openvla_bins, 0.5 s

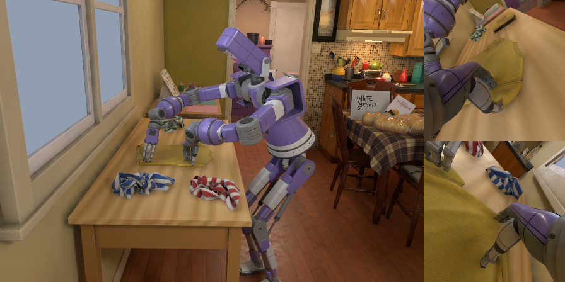R -313 77 1808, -20 94 29, 0 30 -95, 96, tips 15 -12 123, 21 106 124, 3 106 125, -13 107 122. L -97 98 1729, -3 94 35, 26 34 -90, 44, tips 15 -17 124, 21 -76 125, 4 -76 125, -13 -77 122. Base. Camera 1450, 2 -95 -30

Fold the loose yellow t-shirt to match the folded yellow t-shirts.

128 128 128 128 128 128 255 128 128 128 128 128 128 128 128 128 128 128 128 127 141 132 128 128 128 116 128 128 128 128 128 128 128 128 128 128 128 128 128 128 128
